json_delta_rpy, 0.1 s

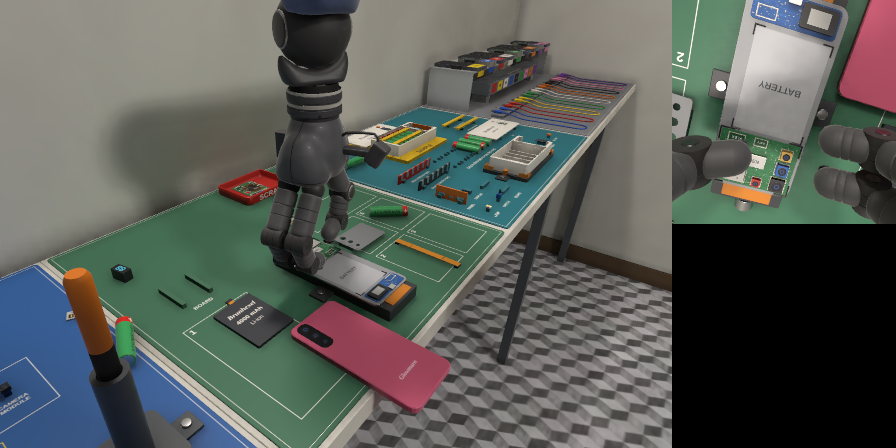R 684 47 45, 0 -1 -100, -63 77 0, 42, tips 0 -33 159, 15 31 160, -15 31 160. Base. Camera 246 230 349, 79 -38 -49, -43 -90 1

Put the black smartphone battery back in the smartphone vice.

{"arm": {"position": {"x": -1.2, "y": 2.3, "z": 0.0}, "rotation": {"roll": 0.1, "pitch": -0.2, "yaw": -0.5}, "grip": 0.29, "thumb": {"thumb_x": 0.0, "thumb_y": -3.3, "thumb_z": 0.9}, "index": {"index_x": 0.0, "index_y": 2.4, "index_z": 1.5}, "middle": {"middle_x": 0.0, "middle_y": 2.1, "middle_z": 1.8}}}
